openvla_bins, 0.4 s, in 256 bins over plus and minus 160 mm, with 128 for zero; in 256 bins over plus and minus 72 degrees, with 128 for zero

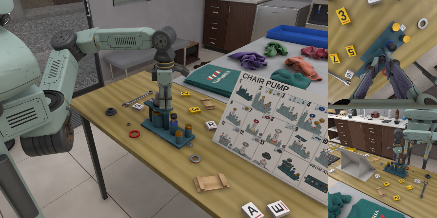R 7 -24 883, 2 84 54, -3 54 -84, 16. Base. Camera 598, -2 -84 -54

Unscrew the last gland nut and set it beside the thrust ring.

128 128 128 126 57 82 27 128 128 128
